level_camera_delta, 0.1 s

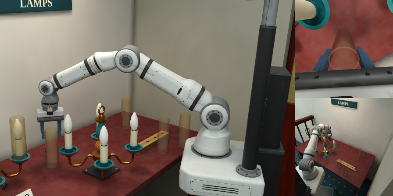R -400 659 1484, 0 100 0, -94 0 -33, 58. Camera 809, 1 30 95, 100 -4 0

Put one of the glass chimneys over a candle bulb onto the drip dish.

R500481500500500500495
